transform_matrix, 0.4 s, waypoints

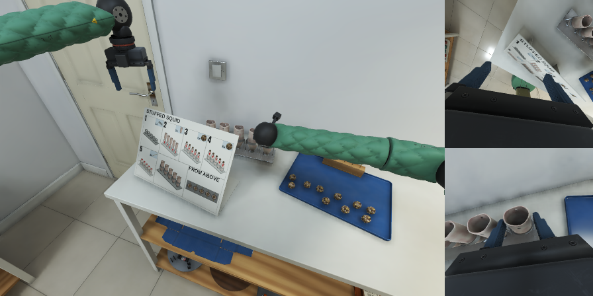R 863 -210 112, 73 -28 -62, -35 -94 0, 57. L 806 300 374, 0 0 -100, 0 -100 0, 110. Base. Camera 151 1 637, 77 0 -63, 0 -100 0
right matrix: 0.581 -0.350 0.735 0.863 -0.214 -0.937 -0.277 -0.210 0.785 0.004 -0.619 0.112; gripper: 0.057
left matrix: 1.000 0.000 -0.001 0.806 0.000 -1.000 0.000 0.300 -0.001 0.000 -1.000 0.374; gripper: 0.110
base: 0.000 0.000 0.000

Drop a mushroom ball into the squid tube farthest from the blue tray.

right matrix: 0.582 -0.341 0.738 0.831 -0.209 -0.940 -0.270 -0.207 0.786 0.003 -0.618 0.145
left matrix: 1.000 0.000 -0.001 0.806 0.000 -1.000 0.001 0.299 -0.001 -0.001 -1.000 0.374
base: 0.000 0.000 -0.001
